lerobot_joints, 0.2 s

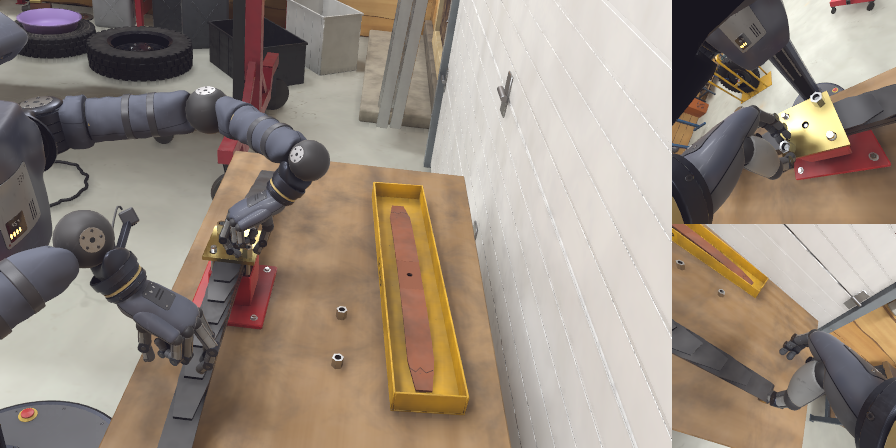R joints 96 70 -73 121 -105 85 -129, 493 -287 200, 0 0 -100, 100 0 0, 61, tips 15 9 125, 24 85 126, 6 85 126, -10 40 66, -22 39 60. L joints 99 16 -94 60 131 -110 -113, 520 77 145, 0 0 -100, 96 26 0, 22, tips 16 -30 123, 23 -68 125, 6 -67 124, -10 -40 65, -22 -39 59. Torso joints 595. Base. Camera 731 -982 892, -4 85 -53, 99 10 8
{"right_j1.pos": 96.0, "right_j2.pos": 69.8, "right_j3.pos": -73.0, "right_j4.pos": 121.3, "right_j5.pos": -105.3, "right_j6.pos": 85.1, "right_j7.pos": -129.4, "right_grip.pos": 64, "right_thumb_x.pos": 15.1, "right_thumb_y.pos": 8.6, "right_thumb_z.pos": 124.5, "right_index_x.pos": 23.9, "right_index_y.pos": 85.0, "right_index_z.pos": 125.6, "right_middle_x.pos": 6.3, "right_middle_y.pos": 84.9, "right_middle_z.pos": 125.6, "right_ring_x.pos": -10.1, "right_ring_y.pos": 40.3, "right_ring_z.pos": 65.7, "right_little_x.pos": -21.7, "right_little_y.pos": 38.8, "right_little_z.pos": 59.7, "left_j1.pos": 98.5, "left_j2.pos": 15.6, "left_j3.pos": -93.6, "left_j4.pos": 60.5, "left_j5.pos": 131.3, "left_j6.pos": -109.7, "left_j7.pos": -113.1, "left_grip.pos": 23, "left_thumb_x.pos": 15.7, "left_thumb_y.pos": -30.1, "left_thumb_z.pos": 123.0, "left_index_x.pos": 23.3, "left_index_y.pos": -68.4, "left_index_z.pos": 124.5, "left_middle_x.pos": 6.5, "left_middle_y.pos": -66.7, "left_middle_z.pos": 124.3, "left_ring_x.pos": -10.0, "left_ring_y.pos": -40.0, "left_ring_z.pos": 64.6, "left_little_x.pos": -21.6, "left_little_y.pos": -39.0, "left_little_z.pos": 58.8, "t1.pos": 594.7, "forward.pos": 0.0, "left.pos": 0.0, "turn_left.pos": 0.0}

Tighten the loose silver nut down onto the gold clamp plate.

{"right_j1.pos": 96.0, "right_j2.pos": 69.8, "right_j3.pos": -73.0, "right_j4.pos": 121.4, "right_j5.pos": -105.3, "right_j6.pos": 85.1, "right_j7.pos": -129.4, "right_grip.pos": 64, "right_thumb_x.pos": 15.2, "right_thumb_y.pos": 8.8, "right_thumb_z.pos": 124.5, "right_index_x.pos": 23.7, "right_index_y.pos": 84.5, "right_index_z.pos": 125.6, "right_middle_x.pos": 6.3, "right_middle_y.pos": 84.7, "right_middle_z.pos": 125.6, "right_ring_x.pos": -10.2, "right_ring_y.pos": 40.3, "right_ring_z.pos": 65.7, "right_little_x.pos": -21.0, "right_little_y.pos": 38.9, "right_little_z.pos": 59.1, "left_j1.pos": 98.5, "left_j2.pos": 15.6, "left_j3.pos": -93.5, "left_j4.pos": 60.5, "left_j5.pos": 131.3, "left_j6.pos": -109.7, "left_j7.pos": -113.1, "left_grip.pos": 34, "left_thumb_x.pos": 15.0, "left_thumb_y.pos": -23.1, "left_thumb_z.pos": 124.6, "left_index_x.pos": 23.3, "left_index_y.pos": -70.9, "left_index_z.pos": 125.7, "left_middle_x.pos": 6.1, "left_middle_y.pos": -70.2, "left_middle_z.pos": 125.2, "left_ring_x.pos": -10.0, "left_ring_y.pos": -40.0, "left_ring_z.pos": 66.0, "left_little_x.pos": -21.1, "left_little_y.pos": -38.8, "left_little_z.pos": 59.2, "t1.pos": 594.7, "forward.pos": 0.2, "left.pos": 0.0, "turn_left.pos": 0.0}
